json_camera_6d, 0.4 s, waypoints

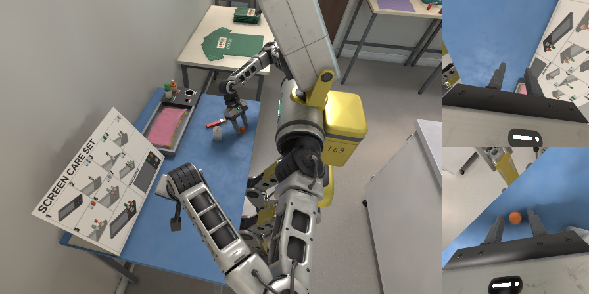R 100 -91 1125, 34 80 48, -67 57 -47, 49. L -129 152 690, -25 39 89, -93 -36 -10, 40. Base. Camera 839, 0 -64 -77
{"right": {"position": [0.100, -0.091, 1.125], "rotation": [0.656, 0.162, -0.737, -0.672, 0.571, -0.472], "gripper": 0.049}, "left": {"position": [-0.129, 0.152, 0.690], "rotation": [-0.279, 0.848, -0.451, -0.928, -0.359, -0.100], "gripper": 0.040}, "base": [0.000, 0.000, 0.000]}

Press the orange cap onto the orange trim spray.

{"right": {"position": [0.100, -0.086, 1.130], "rotation": [0.656, 0.164, -0.737, -0.673, 0.569, -0.473], "gripper": 0.049}, "left": {"position": [-0.129, 0.152, 0.690], "rotation": [-0.279, 0.848, -0.451, -0.928, -0.359, -0.100], "gripper": 0.040}, "base": [0.000, 0.000, 0.000]}
